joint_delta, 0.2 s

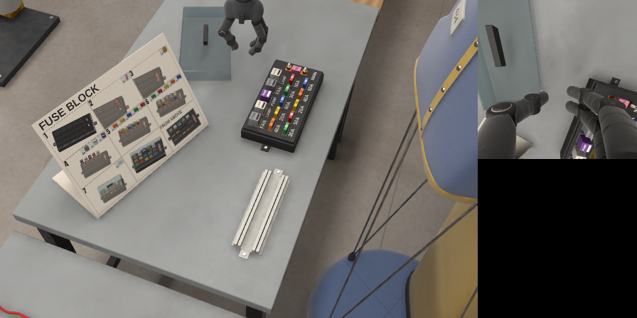R joints 89 69 -120 113 -62 -11 -47, 571 -493 109, -1 0 -100, -100 4 1, 31, tips 0 -28 176, 15 26 178, -15 27 178. Torso joints 941. Base. Camera 462 738 1251, 6 -58 -81, -99 -10 0

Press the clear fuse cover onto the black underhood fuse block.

R499474515423499534421501t500500500i500500500m500500500 B500500500
